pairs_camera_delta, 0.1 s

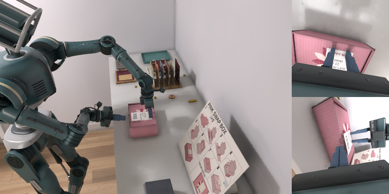R -126 118 1539, 94 10 33, 28 -81 -52, 0. L 26 93 1538, 12 82 56, 8 55 -83, 30. Base. Camera 1027, -6 -83 -56

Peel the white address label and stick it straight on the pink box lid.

R: position x=+14 y=+9 z=+8 rotation rx=-0.3 ry=-1.2 rz=+1.7 grip=+5 | L: position x=-7 y=+5 z=+3 rotation rx=-0.2 ry=+0.1 rz=+0.0 | base forward=+0 left=+0 turn_left=+0.0
